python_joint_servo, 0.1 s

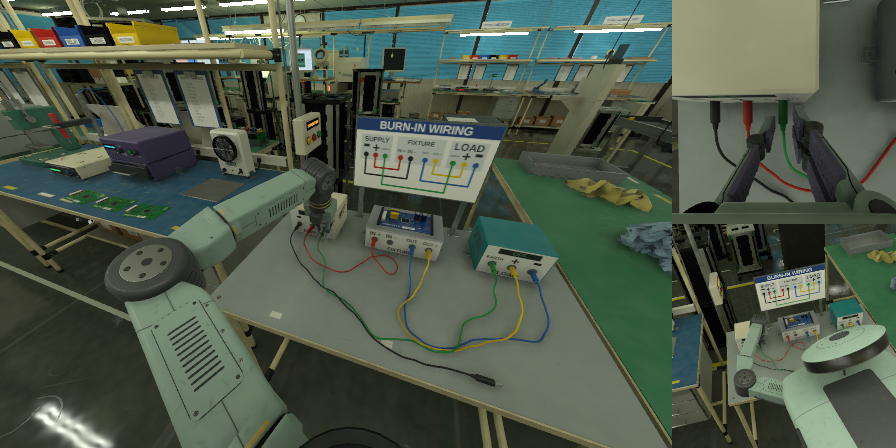R joints -62 101 85 94 92 79 -22, 827 146 65, 34 5 -94, -18 -98 -12, 22. Torso joints 573. Base. Camera 243 13 519, 80 12 -58, 15 -99 0
arm.servo_j([-1.088, 1.760, 1.481, 1.638, 1.610, 1.377, -0.380])
arm.gripper.move(0.022)
torso.move(0.573)
base.move(0.000, 0.000, 0.000)

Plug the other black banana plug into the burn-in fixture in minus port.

arm.servo_j([-1.133, 1.771, 1.439, 1.742, 1.565, 1.393, -0.332])
